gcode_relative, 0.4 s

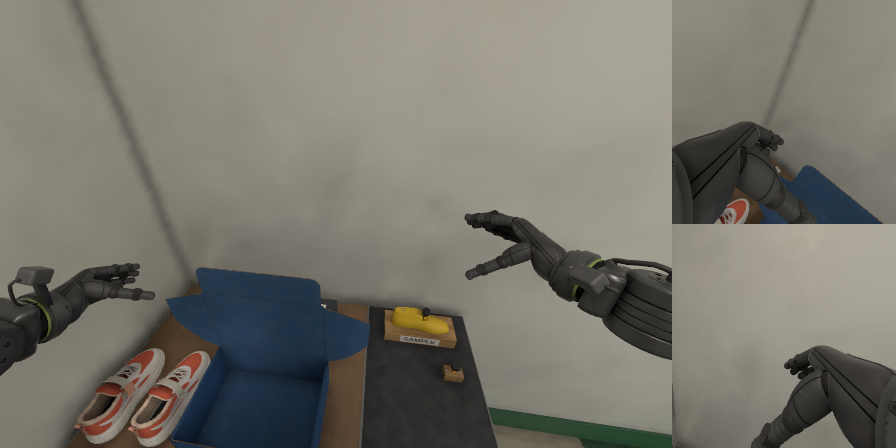R 459 -265 547, 53 68 -51, 84 -33 43, 81, tips 13 -10 103, 18 89 104, 3 90 105, -11 90 102, -24 88 86. L 519 283 471, 50 -71 -49, -79 -61 8, 81, tips 13 10 103, 18 -89 104, 3 -89 105, -11 -90 102, -24 -88 86. Base. Head -7 34. Camera 140 -10 822, 82 -10 -56, -12 -99 0

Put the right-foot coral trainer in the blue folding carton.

T1 G91 G1 X0.4 Y-0.1 Z0.1
T2 G91 G1 X-21.4 Y-23.9 Z-43.3 A12.9 B-2.3 C-7.0 S80.6
